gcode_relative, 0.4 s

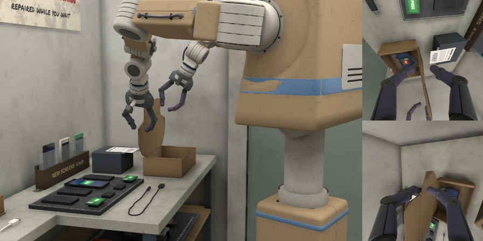R 646 -184 218, 51 15 -85, -76 -38 -52, 18, tips 0 -19 145, 0 16 146. L 560 39 172, 34 -36 -87, 89 42 17, 30, tips 0 24 146, 0 -23 146. Base. Camera -476 1052 398, 64 -75 -14, -76 -65 0

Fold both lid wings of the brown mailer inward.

T1 G91 G1 X17.5 Y3.1 Z-40.2 A0.0 B-0.1 C-0.2 S24.3
T2 G91 G1 X0.7 Y-1.4 Z-3.2 A0.0 B0.0 C0.0 S21.5
T2 M100 (thumb) 0.0 -1.6 -0.4
T2 M100 (index) 0.0 1.2 0.0
